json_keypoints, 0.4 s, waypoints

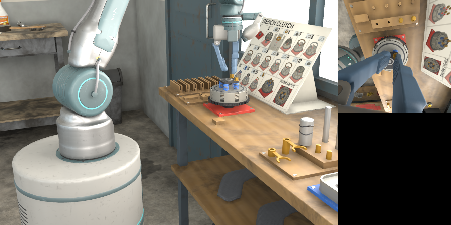R 566 60 123, -1 -2 -100, 83 -56 1, 13. Base. Camera -291 -1059 437, 46 83 -31, 87 -49 -3
{"arm": {"points": [566.3, 61.9, 242.9, 552.1, 68.8, 122.8, 579.2, 50.4, 123.0]}, "base": [0.0, 0.0, 0.000]}

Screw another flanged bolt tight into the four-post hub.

{"arm": {"points": [563.5, 57.8, 243.8, 549.9, 50.1, 123.7, 580.4, 62.0, 123.9]}, "base": [-0.1, 0.0, 0.000]}
